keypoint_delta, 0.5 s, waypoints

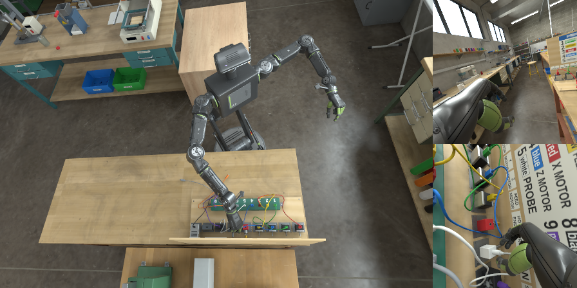R -111 1395 161, -36 91 -20, 64 9 -77, 24, tips 15 27 124, 24 66 125, 6 67 125, -10 40 66, -22 39 59. L 508 1258 745, -16 79 -60, -46 48 75, 20, tips 15 -22 124, 15 -72 125, 7 -44 74, -10 -40 66, -21 -39 59. Base. Camera 1492, -13 89 44, 99 15 0

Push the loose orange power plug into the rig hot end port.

R516429527524510499518505505t500500500i500501500m500499500r500500500l500500500 L501500500497503504501498497t500500500i500500500m500500500r500500500l500500500 B500500500
